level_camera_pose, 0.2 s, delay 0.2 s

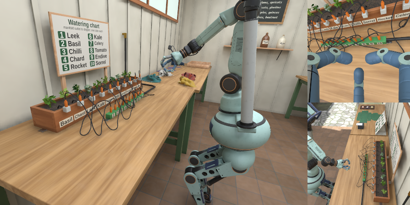R 68 171 1151, -81 59 -6, 46 70 55, 24, tips 0 -20 132, 18 10 132, -17 10 133. Base. Camera 418, 2 35 94, 100 -6 0
R517543538419559494546570555024t500500500i500500500m500500500 B500500500

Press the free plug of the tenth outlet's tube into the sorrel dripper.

done
